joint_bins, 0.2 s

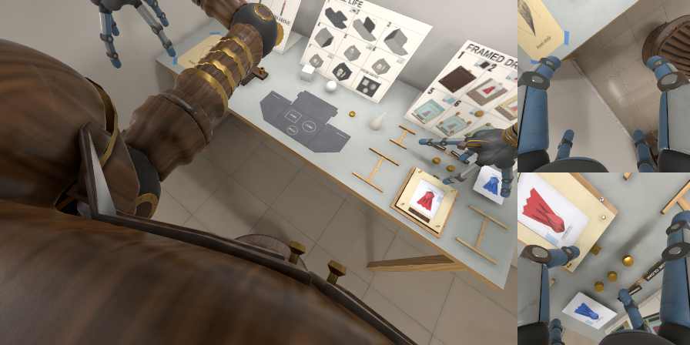R joints 58 92 -110 88 93 -70 48, 712 -445 54, -1 1 -100, 95 -32 -1, 108, tips 0 -71 179, 141 0 162, 0 57 179, -146 0 158. L joints -2 81 66 105 -87 -115 -11, 501 639 317, 0 0 -100, 0 -100 0, 195, tips 0 110 179, 110 0 179, 0 -110 179, -110 0 179. Torso joints 304. Base. Camera 92 27 726, 38 20 -90, 45 -89 0

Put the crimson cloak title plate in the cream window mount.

120 124 131 108 131 124 122 113 128 135 128 128 128 128 128 122 128 128 128 128 128 128 128 128 128 128 128 255 128 128 128 128 128 128 128 128 128 128 128 128 128 128 128 128
